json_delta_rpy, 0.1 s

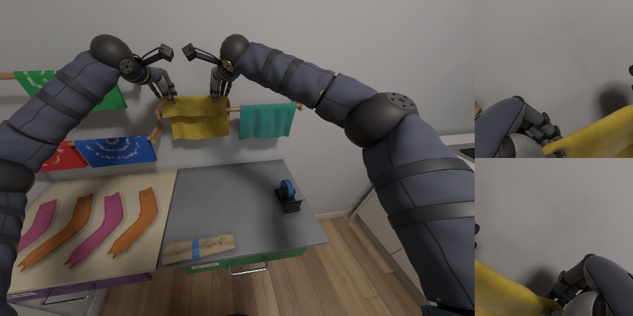R 711 83 1220, 28 27 -92, 94 13 32, 1, tips 16 41 123, 21 57 126, 3 56 125, -12 57 120, -27 52 109. L 692 223 1220, 34 -18 -92, -94 -13 -32, 2, tips 16 -40 123, 22 -57 126, 4 -57 125, -12 -57 121, -28 -54 109. Base. Head 0 39. Camera 136 0 1407, 78 0 -63, 0 -100 0

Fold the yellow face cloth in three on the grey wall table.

{"right": {"position": {"x": -3.4, "y": -0.6, "z": 4.2}, "rotation": {"roll": 0.2, "pitch": -1.2, "yaw": 0.4}, "grip": 0.00, "index": {"index_x": -0.2, "index_y": -1.5, "index_z": -0.6}}, "left": {"position": {"x": -3.2, "y": -0.9, "z": 3.1}, "rotation": {"roll": -0.2, "pitch": -1.1, "yaw": 0.0}, "grip": 0.00}}
